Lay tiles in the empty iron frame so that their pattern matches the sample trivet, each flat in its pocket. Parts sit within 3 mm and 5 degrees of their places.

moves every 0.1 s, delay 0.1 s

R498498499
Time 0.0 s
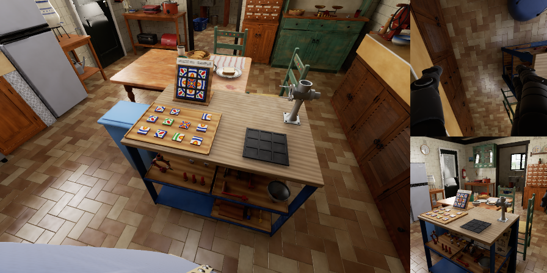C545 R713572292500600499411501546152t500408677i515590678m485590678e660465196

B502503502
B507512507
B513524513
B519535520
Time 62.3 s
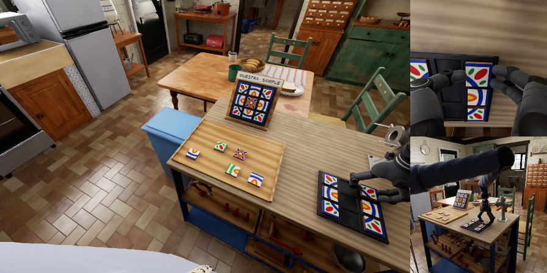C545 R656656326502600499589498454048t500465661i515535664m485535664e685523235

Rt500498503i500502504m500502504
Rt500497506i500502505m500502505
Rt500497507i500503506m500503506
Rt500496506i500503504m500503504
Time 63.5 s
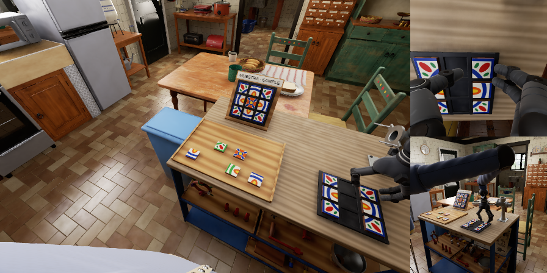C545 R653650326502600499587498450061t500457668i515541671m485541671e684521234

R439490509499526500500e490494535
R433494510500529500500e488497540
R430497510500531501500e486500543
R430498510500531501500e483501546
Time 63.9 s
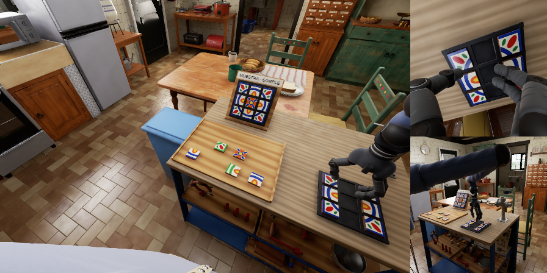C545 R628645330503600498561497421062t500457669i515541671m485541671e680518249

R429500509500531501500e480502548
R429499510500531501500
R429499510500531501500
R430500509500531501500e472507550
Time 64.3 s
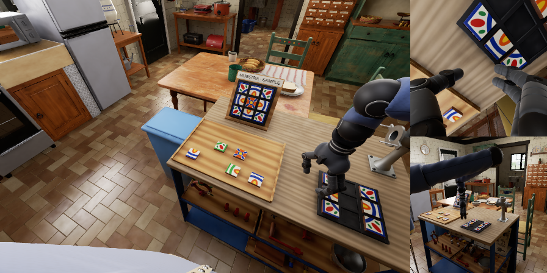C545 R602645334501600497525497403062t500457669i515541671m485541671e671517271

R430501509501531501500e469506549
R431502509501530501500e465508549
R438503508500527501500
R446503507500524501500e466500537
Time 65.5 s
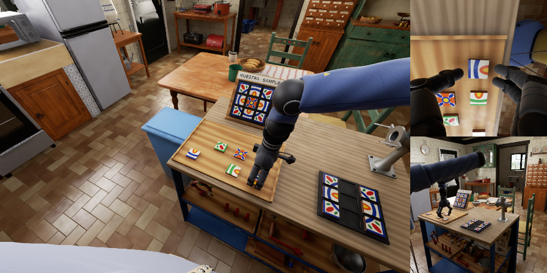C545 R552647341498600498448497415062t500457669i515541671m485541671e643517306

R498517501500499499500
R498520500
R498516500500499500500t500502498i500497494m500496494
R499510500t500509491i500490489m500489489
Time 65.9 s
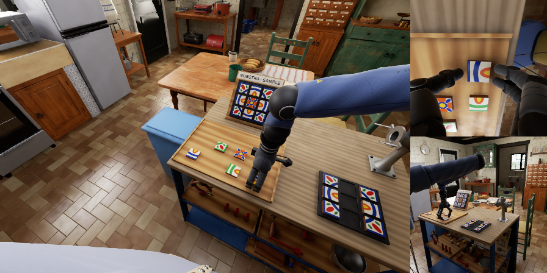C545 R552653341499600498449497414062t500457669i515541671m485541671e643522309

R499507499t500508496i500500501m500500501
R499506499t500504499i500500502m500501502
R499504499t500503501i500498502m500499502
Rt500504499m500497499
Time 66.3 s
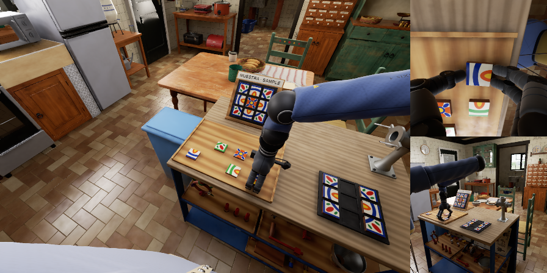C545 R552656342499600498449498414050t500464664i515536667m485536667e643524309

hold
Rt500504499i500497499m500497499
Ri500497499m500497499
hold
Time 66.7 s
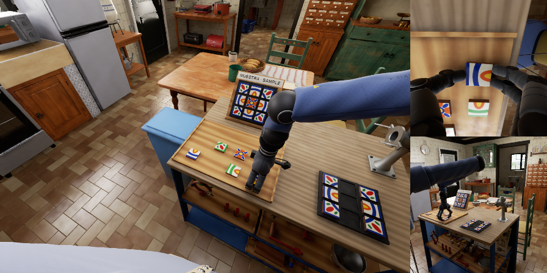C545 R552656342499600498449497414049t500464663i515536666m485535666e643524309

hold
R499496499t500505499i500496499m500497499
R500488499e503490495
R507480499t500505498i500496498m500497498e507484489
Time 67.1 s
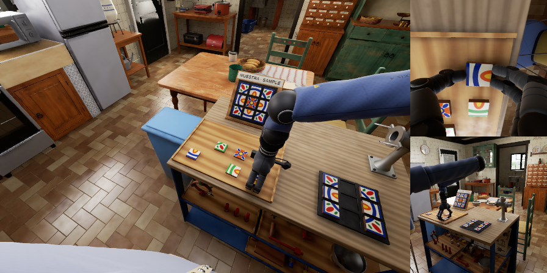C545 R552656341499600498449497414048t500465663i515535665m485535665e643524309

R517476498t500504498e516482480
R533478496
R549481495500499500500m500496499
R561487494e539493451
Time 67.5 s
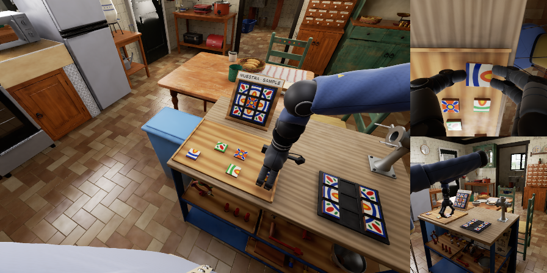C545 R563647340499600498450498414048t500465662i515535665m485535664e649517301

R565493494499499500500e538496449
R567497494499499499500e536500449
R568498494500498499500t500505498m500497499e533503449
R567498493e530503449
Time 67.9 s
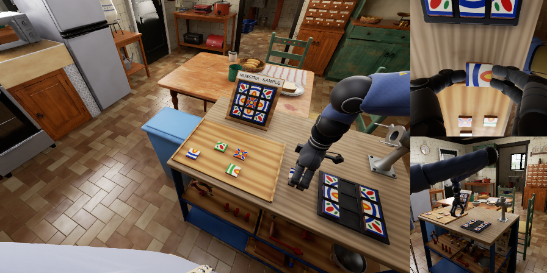C545 R590645338498600498451497413048t500464662i515535664m485535664e665515279

R568499493500499499500e526504451
R567502494500499499500e522506455
R567505494500499499500e519509459
R561509494500499499500e516510465
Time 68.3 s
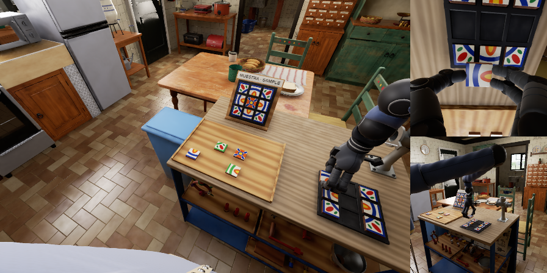C545 R620646335498600498453497412048t500465661i515535664m485535664e676516258

R552511495
R537511497
R522509499500499498500
R509504499
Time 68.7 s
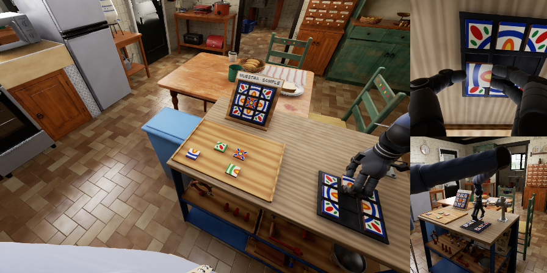C545 R640651333498600497454497411048t500465661i515535664m485535664e681520246

hold
hold
hold
R498504500
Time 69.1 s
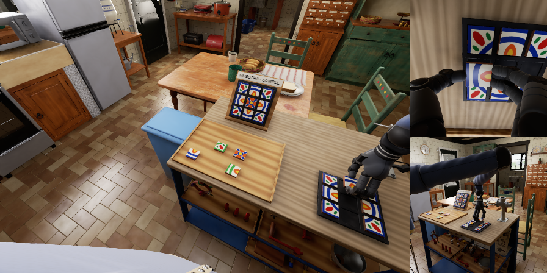C545 R641652333499600497455497411048t500465661i515535664m485535664e682521245

R498509500500499500500
R499511500
R499509500t500504499i500497499
Rt500501500i500499500m500499500
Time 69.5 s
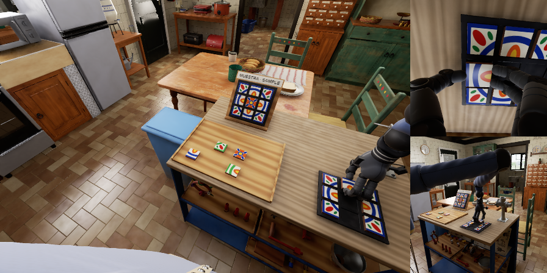C545 R641656333499600497456497410048t500465661i515535664m485535664e682523246

R498499499t500499501i500501501m500501501
Rt500498503i500502504m500502504
R499497499t500498505i500501505m500502505
Rt500498505i500501505m500501505
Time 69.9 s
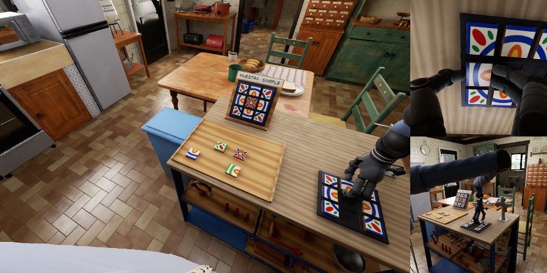C545 R641656333499600497456497410051t500463664i515536667m485536667e682524246

Rt500498504i500504505m500504505
Rt500497502i500505504
R499501499t500497500m500505503
R499496499i500506503m500505503
